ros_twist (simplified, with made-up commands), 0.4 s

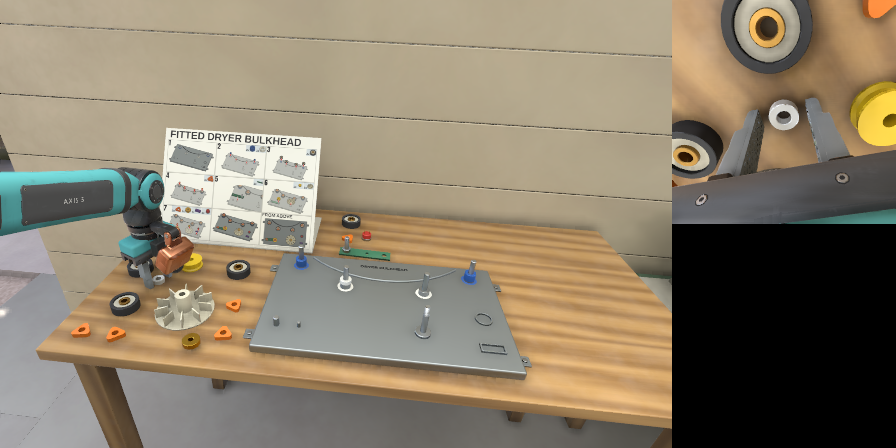R 513 124 14, 0 0 -100, 100 -7 0, 40. Camera 29 -547 595, 78 36 -50, 44 -90 4

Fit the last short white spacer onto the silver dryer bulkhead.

twist: {linear: {x: -0.001, y: 0.001, z: -0.002}, angular: {x: 0.00, y: 0.00, z: 0.00}}
gripper: {position: 0.000}
